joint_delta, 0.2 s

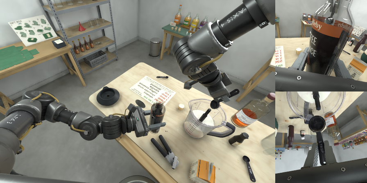R joints 129 -1 -144 118 -76 23 -90, 457 -313 321, 0 -73 -69, 100 1 -1, 17. L joints 60 30 -112 127 27 -27 -133, 397 -66 219, 36 -92 -16, -93 -36 0, 56. Torso joints 919. Base. Head 5 49. Camera 129 9 692, 66 6 -75, 9 -100 0

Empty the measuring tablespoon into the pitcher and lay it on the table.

R540662520529572463438496 L500499500501500498500492 B500500500
